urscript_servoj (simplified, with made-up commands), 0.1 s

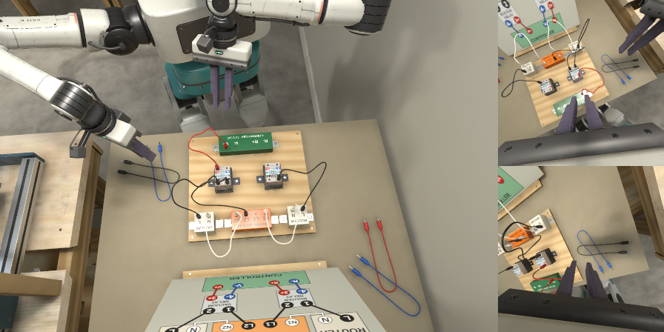R joints 1 110 8 131 -60 71 89, 324 -286 164, 7 24 -97, -75 -63 -21, 24. L joints 112 10 -74 121 -82 91 -100, 299 -52 241, 29 -20 -94, -56 -83 0, 19. Torso joints 305. Base. Camera 780 -145 930, -38 13 -91, 36 93 -2
right: servoj([0.0229, 1.9243, 0.1421, 2.2861, -1.0520, 1.2470, 1.5451])
right: rq_move(208)
left: servoj([1.9536, 0.1797, -1.2967, 2.1142, -1.4257, 1.5875, -1.7488])
left: rq_move(218)
set_torso([0.305])
set_base([0.000, 0.000, 0.0000])

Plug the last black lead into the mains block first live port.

right: servoj([-0.0343, 2.0079, 0.0982, 2.3047, -1.0911, 1.1620, 1.8639])
left: servoj([1.9526, 0.1798, -1.2978, 2.1147, -1.4271, 1.5866, -1.7489])
set_base([0.000, 0.000, 0.0002])
